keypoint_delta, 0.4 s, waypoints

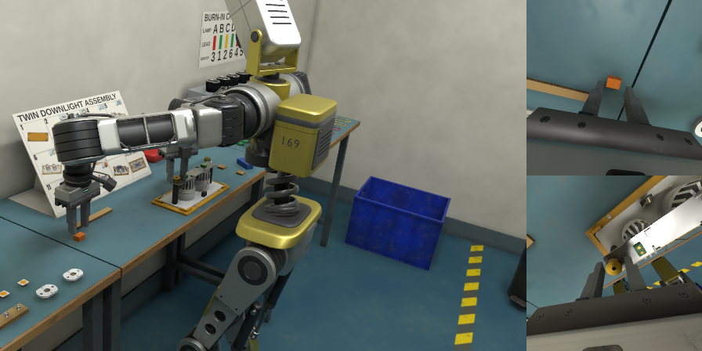R -184 615 1379, 0 100 0, 75 0 67, 34. L -393 671 1132, 0 100 0, -38 0 -93, 34. Base. Camera 713, 5 38 92, 99 -13 0

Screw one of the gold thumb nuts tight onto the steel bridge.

R500500500546501483454501518 L500500500501501500500501501 B500500500
